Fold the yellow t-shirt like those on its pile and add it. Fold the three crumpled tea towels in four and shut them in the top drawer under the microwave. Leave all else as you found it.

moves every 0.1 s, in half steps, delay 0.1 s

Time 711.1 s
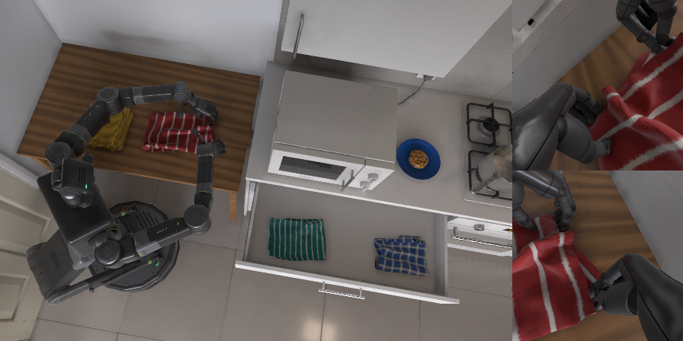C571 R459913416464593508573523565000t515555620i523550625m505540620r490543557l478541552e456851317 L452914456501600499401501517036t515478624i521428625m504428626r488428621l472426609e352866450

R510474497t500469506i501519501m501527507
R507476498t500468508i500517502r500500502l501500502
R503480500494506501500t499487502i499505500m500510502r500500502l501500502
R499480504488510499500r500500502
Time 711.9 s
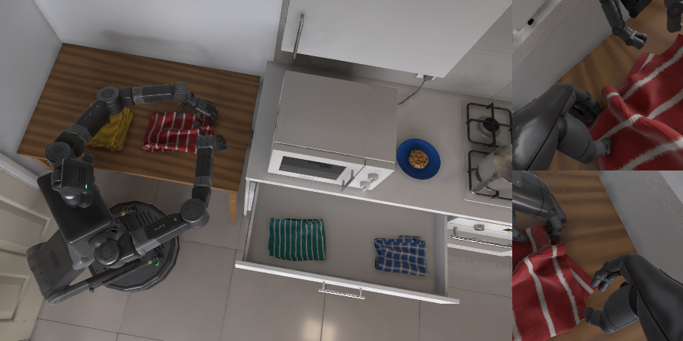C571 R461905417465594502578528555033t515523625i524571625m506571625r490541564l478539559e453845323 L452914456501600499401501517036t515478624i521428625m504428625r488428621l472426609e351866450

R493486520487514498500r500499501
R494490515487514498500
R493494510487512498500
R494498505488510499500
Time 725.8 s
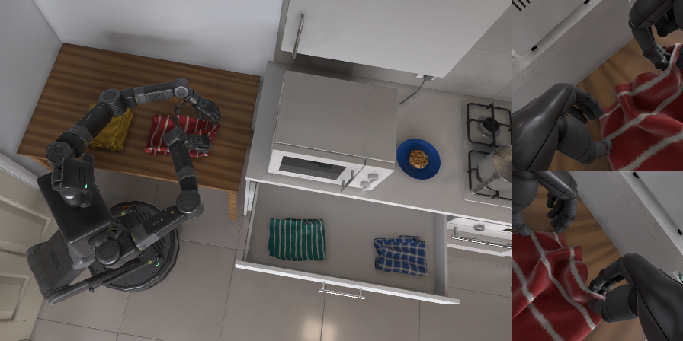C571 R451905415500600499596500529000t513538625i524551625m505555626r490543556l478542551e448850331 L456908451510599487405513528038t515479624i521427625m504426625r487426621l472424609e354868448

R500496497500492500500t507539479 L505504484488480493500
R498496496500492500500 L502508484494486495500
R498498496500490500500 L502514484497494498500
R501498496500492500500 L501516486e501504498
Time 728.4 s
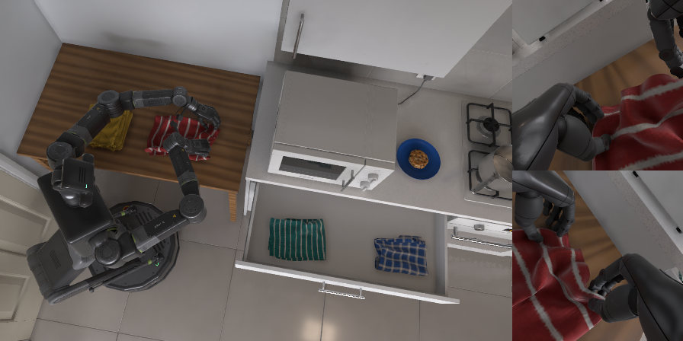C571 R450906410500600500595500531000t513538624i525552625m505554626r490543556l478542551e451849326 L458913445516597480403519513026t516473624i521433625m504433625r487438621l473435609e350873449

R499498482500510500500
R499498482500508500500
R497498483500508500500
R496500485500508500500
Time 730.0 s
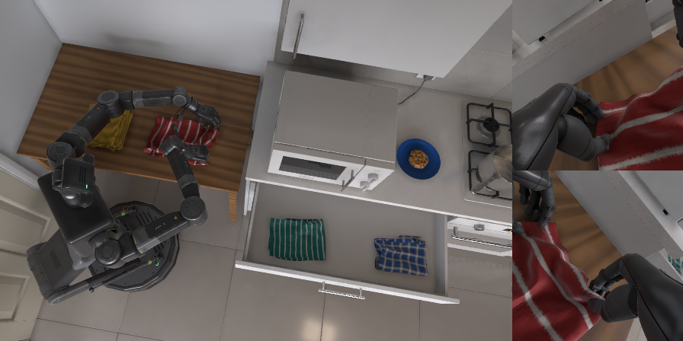C571 R449906403500600500598500519000t514538625i525552625m507554626r490543556l478542551e453850324 L458914445516597480403519514026t516473624i521433625m504432625r487437621l473435609e350873449

R500500493 L505498489509516504500t499507500i500494500m500493500r500489500l500490500
R498500493 L504500491509518504500t499507500l500492500
R499500492500502500500 L504500491511518505500t499507500
L501502491512516507500
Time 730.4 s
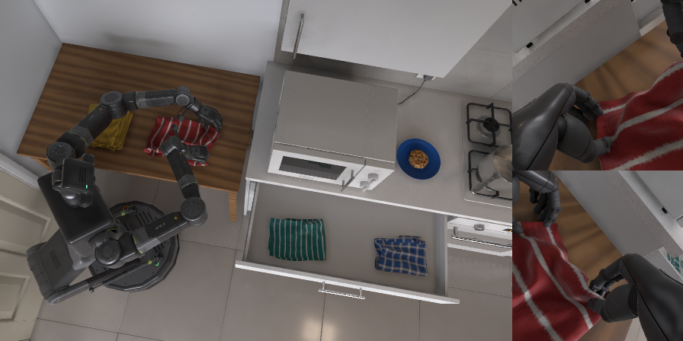C571 R449907402500600500598500518000t514538625i525552625m507554626r490543556l478542551e453851324 L459914444511598484404515525037t516478624i521427625m504426625r487426622l473425610e354872447

R501498496502502501500 L500502490515516506500t498505500
R500500497502502501500 L499502492515514506500i500499500
R500500497500502500500 L499504494514512508500t498504501
L499504494512510507500t498504501
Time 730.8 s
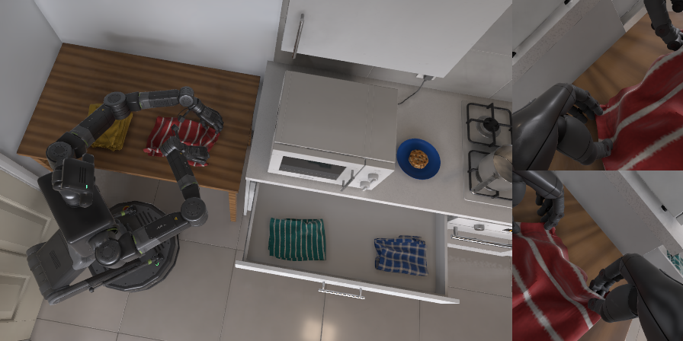C571 R449907402500600500599500516000t514538625i525552625m507554626r490543556l478542551e453851324 L459914443506600493408508537040t516481624i521426625m504425625r487425622l473423610e359870446

R500498497500502500500 L499504494511508505500
Li500498501m499501500
L497504498502502501500
Lt498503500
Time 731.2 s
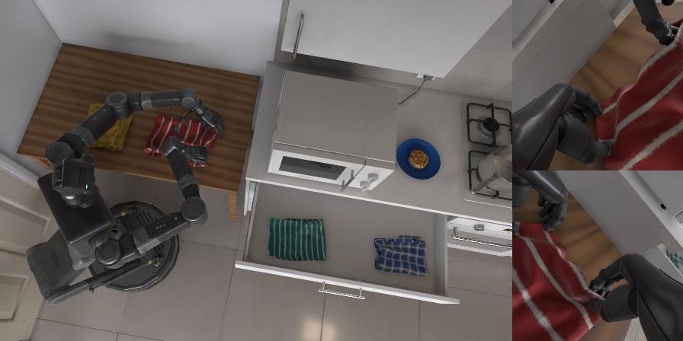C571 R449907402500600500599500515000t514538625i525552625m507554626r490543556l478542551e453851324 L459914442502600499410502543041t516482625i521426625m504425625r487425622l473423610e361868445

hold
R500498497 Lt498502500
hold
Li500498500m501500500
Lt498502500
Lt499496500i500505500m501505500r500505500l500503500
L496504499t500495500m500505500
R498498499 L494504501t500495500i500505500m500505500r500505500l500503500
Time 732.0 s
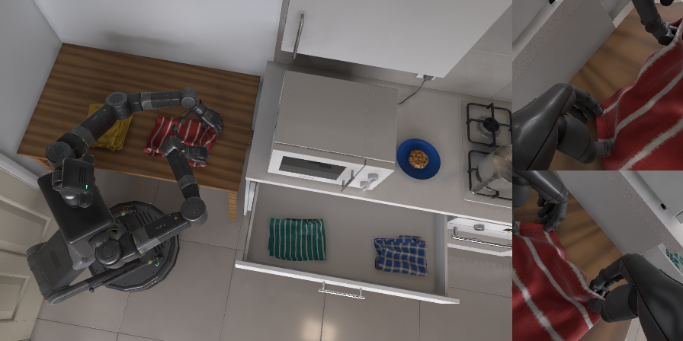C571 R449907402500600500599500515000t514538625i525552625m507554626r490543556l478542551e453851324 L459914442502600499410502543038t515480625i521428625m504427626r487428622l473425610e361868445

R500498500 L492504501t500495500i500506500m500506500r500505500l500504500
R499498502 L492504501t500495500m500506500r500505500
R499498502500498500500 L492504501t500495500i500505500m500506500r500505500l500504500
Lt500495500i500506500m500506500r500505500l500505500
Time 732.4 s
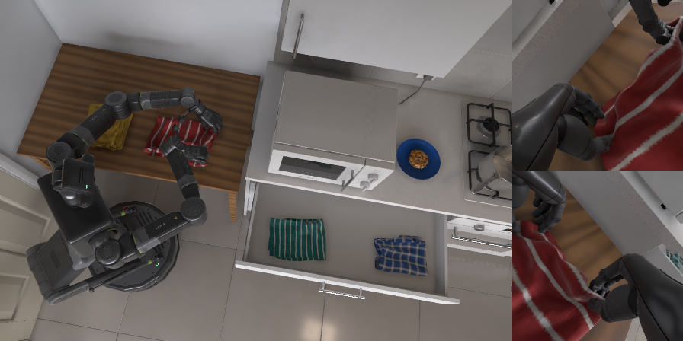C571 R449907402500600500599500515000t514538625i525552625m507554626r490543556l478542551e453851324 L458914443502600499410502543026t516475625i521434626m504433626r487434622l473429610e360868445

R500498500 L493504500t499495500i500505500m500506500r500505500l500505500
R500498500 L493504500t499495500i500506500m500507499r500505500l500506500
R499496502 L492504501t500495500i500506500m500507499r500505500l500506500
L492504501t500495500i500506500m500507499r500505500l500506500
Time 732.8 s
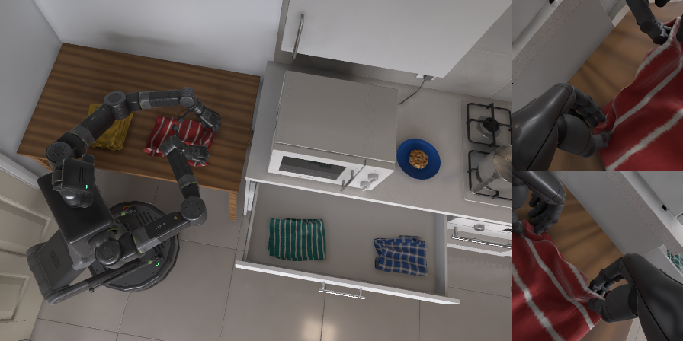C571 R449907403500600500599500516000t514538625i525552625m507554626r490543556l478542551e452851325 L457914443502600499410502543014t515469625i521440626m504440626r487440622l473436610e359868446

R499498502 Lt500494500i500506500m500506500r500505500l500506500
L493504500t500494500i500507500m500506500r500505500l500506500
R499498502 L492504501t499494499i500507499m500506499r500505500l500506500
Lt499493499i500509498m501507499r500505500l500506499
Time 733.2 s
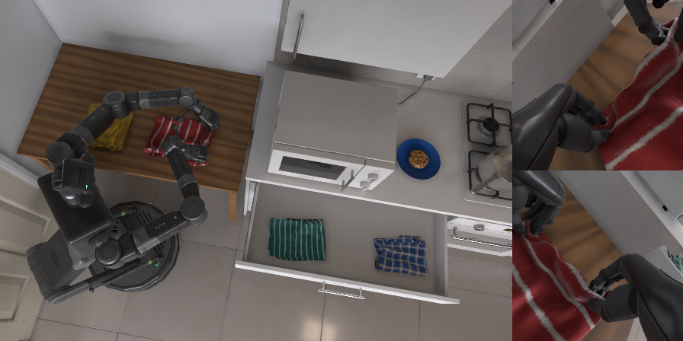C571 R449907403500600500599500516000t514538625i525552625m507554626r490543556l478542551e452851325 L456914444502600499410502543003t516464625i521445627m503447626r487446622l473443610e358868446

R499498502500498500500 L492504501t499493499i500504498r500506500l500506499
L492504501t500490497i499508497m501503498l500505500
R500498500 L492504501t502475490i498517494m501507496
Lt504463481i497524489m501511493
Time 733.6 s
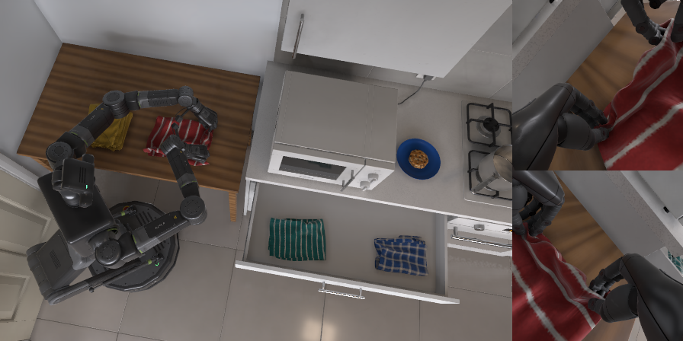C571 R449907404500600500599500516000t514538625i525552625m507554626r490543556l478542551e452851326 L455914444502600499410502543000t516463625i522446626m504449626r487453622l472450609e357868447

L496504499t504461478i495525488m501513493
L497504498
Li496525488
Lt505462479m503511494
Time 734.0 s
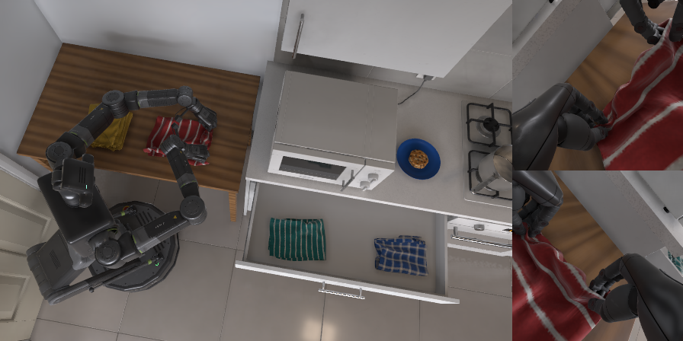C571 R449907404500600500599500516000t514538625i525552625m507554626r490543556l478542551e452851326 L455914444502600499410502543000t515461624i522447627m502450625r487453622l473451610e357869447

hold
Li496526487m503512494
R500500500
hold
Lt503461479
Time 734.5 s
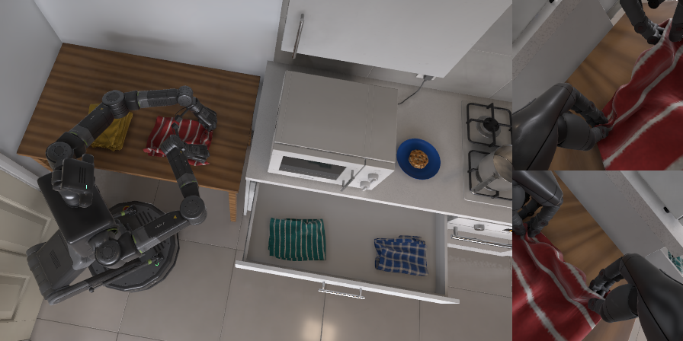C571 R449907404500600500599500516000t514538625i525552625m507554626r490543556l478542551e452851326 L455914444502600499410502543000t517461625i523447626m508449626r487453622l473451610e357869447

Li495525488
hold
R500496497 L497502498
R498492496501500498500 L496492499
R498486493501500496500 L493478500501498498500
R494478491499500494500 L491460499501496496500e485480511
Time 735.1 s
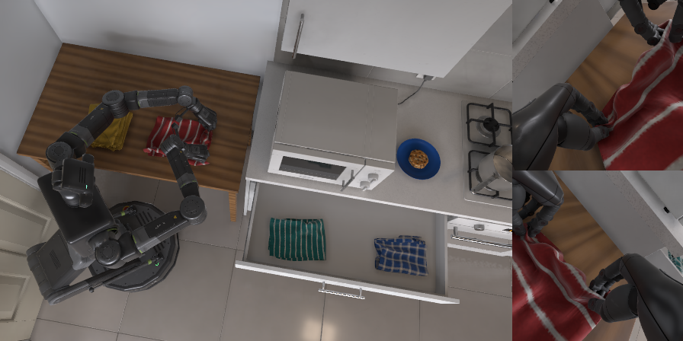C571 R449907404500600500599500516000t514538625i525552625m507554626r490543556l478542551e452851326 L455914444502600499410502543000t517461625i522447627m508450626r487453622l473451610e357868447

R493474490499500494500 L491448499499494494500
R493468490499500494500 L491442499499496494500
R495466489499500494500 L491442499499496494500
R498458489500498493500e501470496 L491438499499494494500
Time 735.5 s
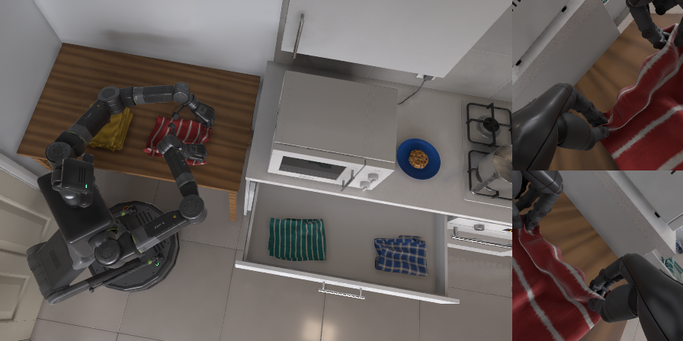C571 R448902403504600499599496517000t514538625i525552625m507554626r490543556l478542551e452848326 L453905445505600499409505540000t517461625i522446627m508450626r487453622l473451610e353864450

R497454490500496493500 L490436497500494493500
R498448489499496492500 L488432496500494493500
R495446489499496492500 L489436495499494492500
R497442490499494492500 L490436493499492492500
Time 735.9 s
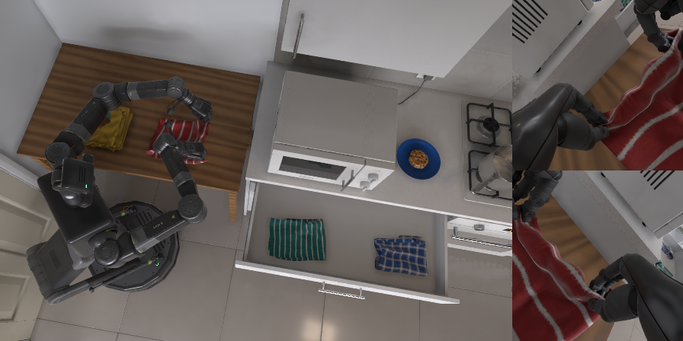C571 R448893401509600499598491518000t514538624i525552625m507554626r490543556l478542551e452842325 L451892445510600499407509537000t517461625i522447627m508450626r487453622l473451610e349860452

R500440490499494492500 L490440490499494492500
R501438491500496493500e496460492 L491442491500494493500e487476508
R501442491500496493500e493450492 L491448491500494493500
R502448494500496493500e490448493 L493454490499494494500
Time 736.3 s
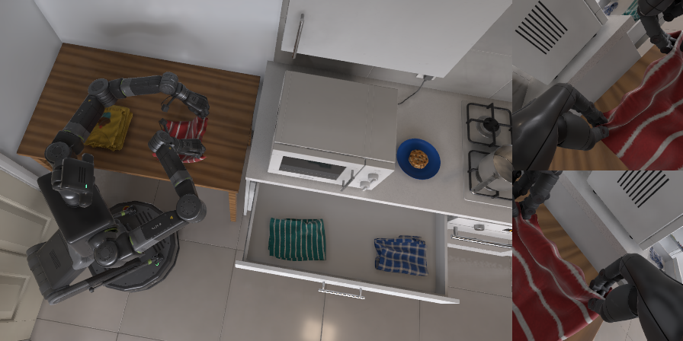C571 R448881400515599499596485522000t514538624i525552625m507554626r490543556l478542551e452835323 L450880444516599499407515532000t517461625i522447627m508450626r487453622l473451610e346856454

R502456494499496494500e490456493 L494464491499496494500
R501472496e496480495 L498476493
Re498494499
hold
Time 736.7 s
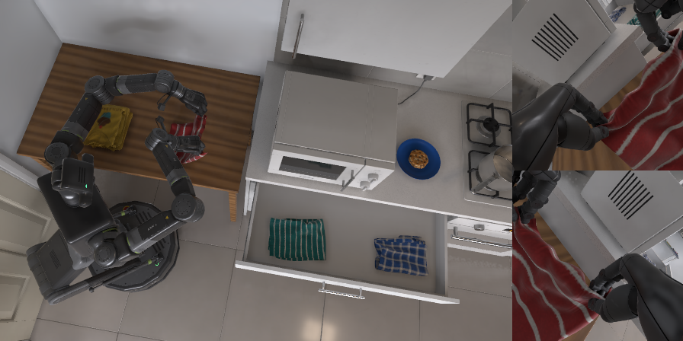C571 R448873399519598499595482525000t514538624i525552625m507554626r490543556l478542551e450826321 L449873442520598499406519529000t517461625i522447627m508450626r487453622l473451610e344853455

hold
hold
hold
hold
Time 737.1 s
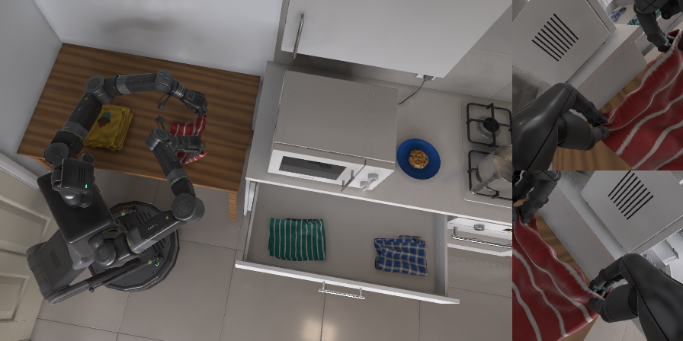C571 R448873399519598499595482524000t514538624i525552625m507554626r490543556l478542551e450826322 L449873442519598499406519529000t517461625i522447627m508450626r487453622l473451610e344853455

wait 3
R499482494502498497500 L496482495501496498500
R501464491502494494500 L491464491502494494500
R504450488501492491500 L489450487501490491500
R503446485500490490500 L488446486500488490500
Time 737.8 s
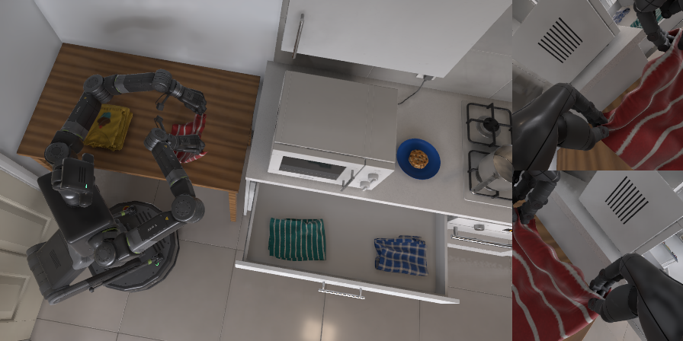C571 R449869398521598500594479527000t514538624i525552625m507554626r490543556l478542551e450825320 L448868442522598501406521527000t517461625i522447627m508450626r487453622l473451610e343852455

R506440485501488488500 L489440485500488490500
R509436484501488488500 L489436482500488490500
R510432483501488488500e499466467 L490430480501486488500
R513428479501486488500e499464460 L489428477502484487500
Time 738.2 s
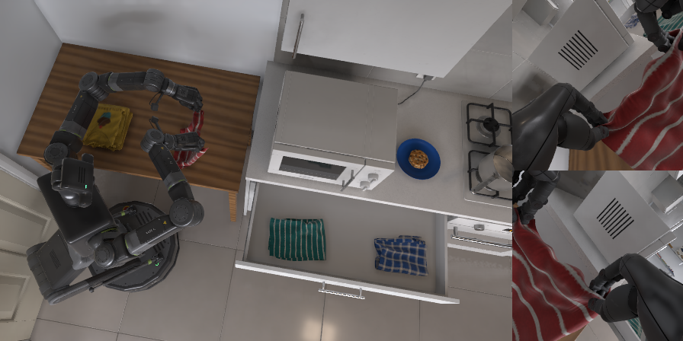C571 R450856396529596503590472534000t514538624i525552625m507554626r490543556l478542551e450819316 L446856439529596503406528518000t517461625i522447627m508450626r487453622l473451610e340848456

R512428477502484487500e500466456 L490426473503482485500
R515426476505482486500 L491426471503480485500
R516428475506480485500 L492428470503480485500
R520428473506478485500 L493428465503478485500e505460494
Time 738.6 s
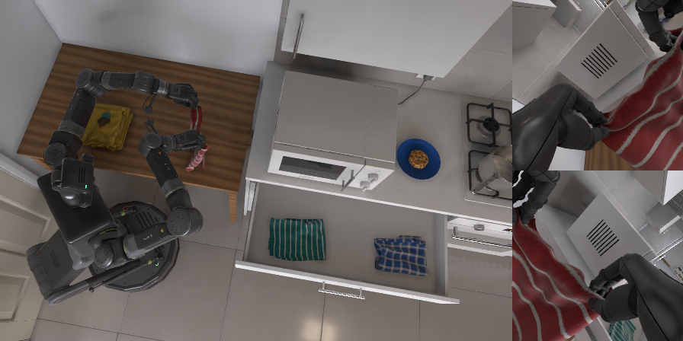C571 R454842392537592509582463544000t514538624i525552625m507554626r490543556l478542551e450812307 L445841435538592509407537506000t517461625i522447627m508450626r487453622l473451610e339843456

R523430472506478485500 L493430462506478485500e509458491
R523432472506480485500 L493430462506478485500
R522436474506480485500 L493436462505480486500
R523440475505482486500 L493440462504482488500
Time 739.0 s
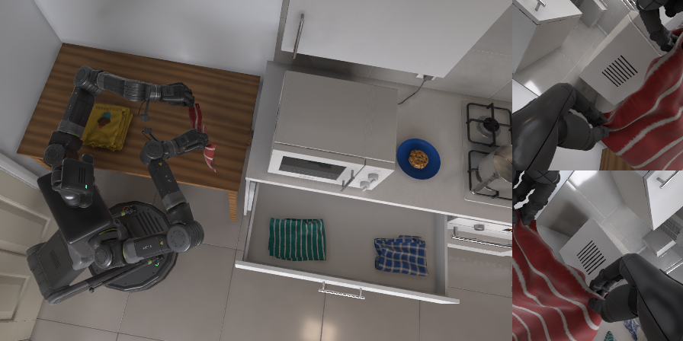C571 R458827387545587518570453553000t514538624i525552625m507554626r490543556l478542551e452810294 L444827428545587519412547494000t517461625i522447627m508450626r487453622l473451610e340835454

R523446475505482489500 L493446465504482488500
R519450477505484489500e503502452 L494450468505484489500
R518456479504486491500 L494456471504486491500
R515464483503490492500 L493464475503488492500
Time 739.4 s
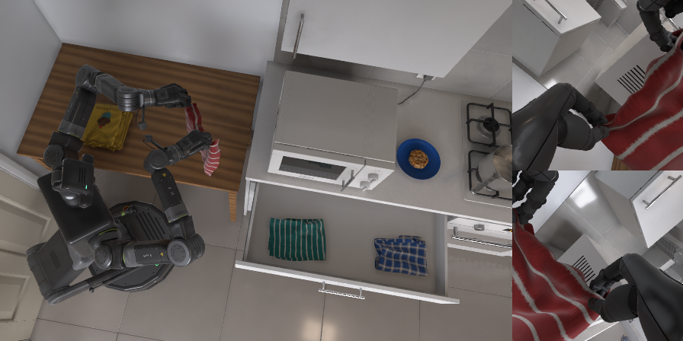C571 R463817383549583527559445559000t514538624i525552625m507554626r490543556l478542551e453811284 L443816421550583527417554485000t517461625i522447627m508450626r487453622l473451610e345828451

R510478490502494494500 L496478485502492494500
hold
hold
L497498500
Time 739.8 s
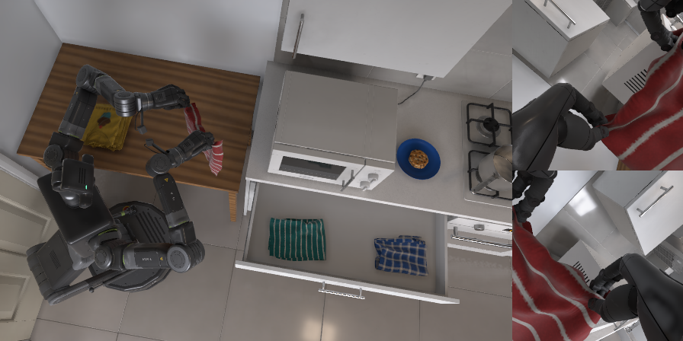C571 R465813381551581530555443561000t514538624i525552625m507554626r490543556l478542551e453811280 L442813419551581530420557482000t517461625i522447627m508450626r487453622l473451610e347824449

R497498498
hold
R495496496
L497498498
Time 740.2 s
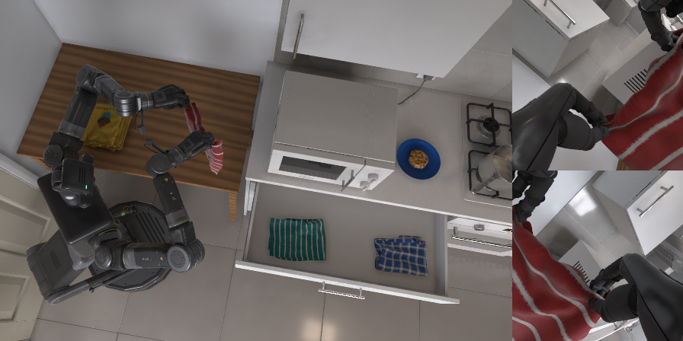C571 R465813381551581530555443561000t514538624i525552625m507554626r490543556l478542551e453811280 L442813419551581530420557482000t517461625i522447627m508450626r487453622l473451610e347824449

hold
hold
hold
hold
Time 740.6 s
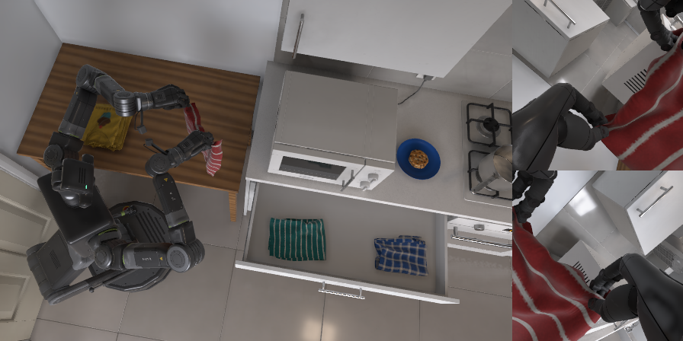C571 R465813381551581530555443561000t514538624i525552625m507554626r490543556l478542551e453811280 L442813419551581530420557482000t517461625i522447627m508450626r487453622l473451610e347824449

hold
hold
hold
hold
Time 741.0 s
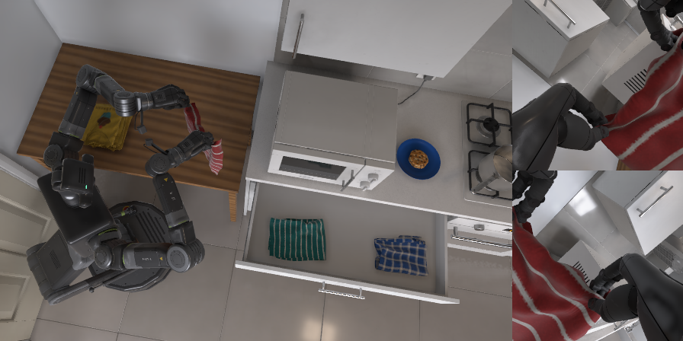C571 R465813381551581530555443561000t514538624i525552625m507554626r490543556l478542551e453811280 L442813419551581530420557482000t517461625i522447627m508450626r487453622l473451610e347824449

hold
hold
hold
hold
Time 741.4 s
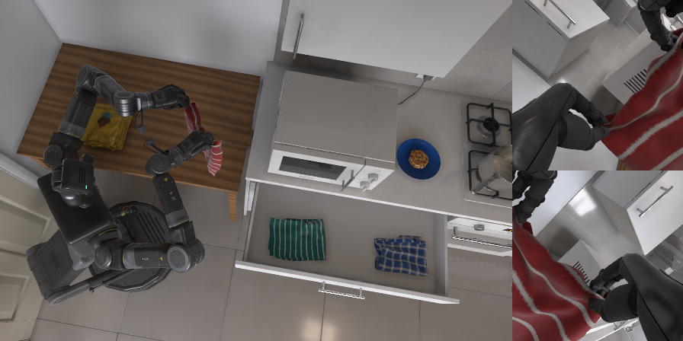C571 R465813381551581530555443561000t514538624i525552625m507554626r490543556l478542551e453811280 L442813419551581530420557482000t517461625i522447627m508450626r487453622l473451610e347824449

hold
hold
hold
hold
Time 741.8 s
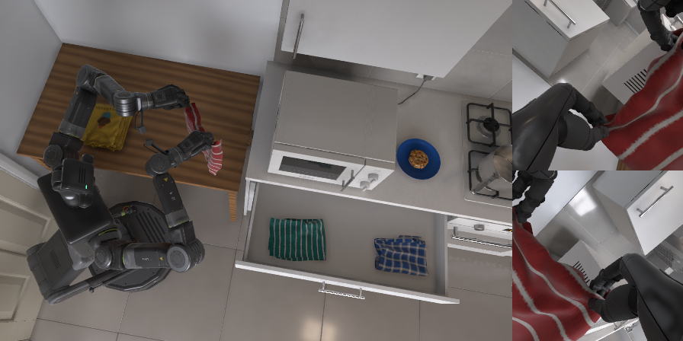C571 R465813381551581530555443561000t514538624i525552625m507554626r490543556l478542551e453811280 L442813419551581530420557482000t517461625i522447627m508450626r487453622l473451610e347824449

hold
hold
hold
B499498502
B496493506
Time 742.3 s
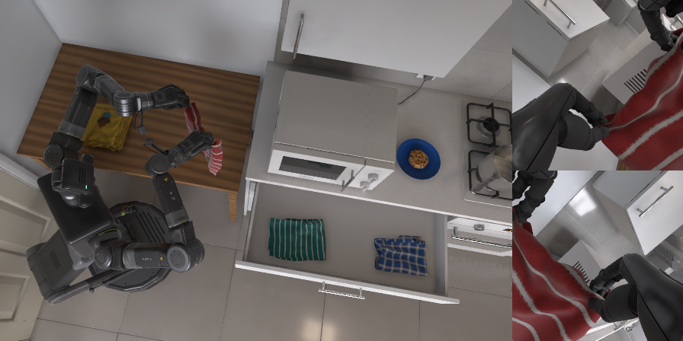C571 R465813381551581530555443561000t514538624i525552625m507554626r490543556l478542551e453811280 L442813419551581530420557482000t517461625i522447627m508450626r487453622l473451610e347824449

B493485512
B490477517
B486470523
R501498491 B483464528
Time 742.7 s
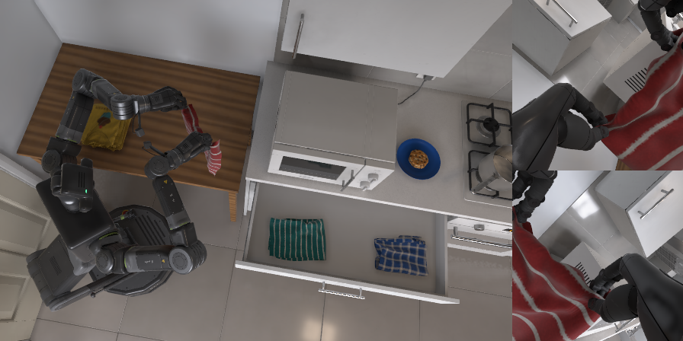C571 R464813379550581531552443563000t514538624i525552625m507554626r490543556l478542551e455811277 L439813416550581532421557479000t517461625i522447627m508450626r487453622l473451610e344824443

B481458533
B479452537
B477447541
B475442545
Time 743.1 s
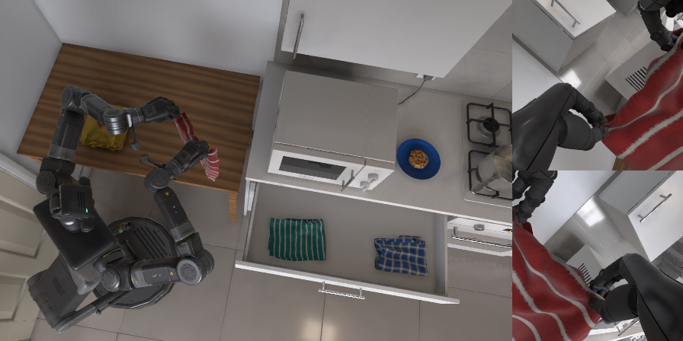C571 R461813371547581536546443568000t514538624i525552625m507554626r490543556l478542551e462811270 L433813406547581536423557471000t517461625i522447627m508450626r487453622l473451610e337824425

L501496496 B473438548
B472436549
B471433551
B471431553
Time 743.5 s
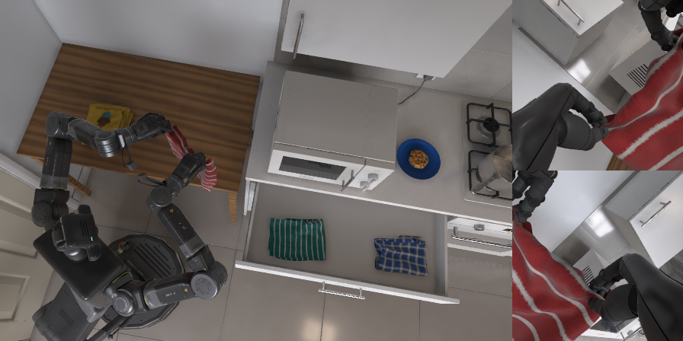C571 R459813360541581542536443574000t514538624i525552625m507554626r490543556l478542551e473811260 L427813391541581543428557461000t517461625i522447627m508450626r487453622l473451610e328824397

B470430554
B471431553
B471431553
B471433552
